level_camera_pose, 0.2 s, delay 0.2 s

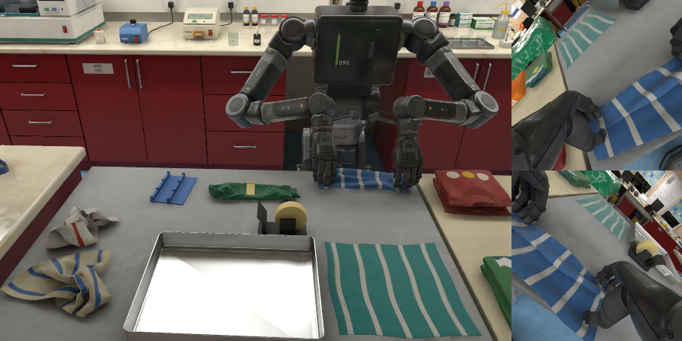R 222 704 1162, 0 100 0, 3 0 -100, 58, tips 15 10 124, 21 80 125, 4 86 125, -12 77 121, -27 80 109. L 431 700 1132, 2 99 15, 10 -15 98, 25, tips 15 -28 123, 21 -67 125, 4 -69 124, -13 -68 122, -28 -71 109. Base. Camera 1520, 0 51 86, 100 0 0
R555676541500600500503500400058t500500500i500500500m500500500r500500500l500500500 L608675533502599515510485598025t500500500i500500500m500500500r500500500l500500500 B500500500

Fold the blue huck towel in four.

R555677541500600500503500400056t500501500i500499500 L608677533500600497510503599033t499505501i501494501m500498502r500497500l500498500
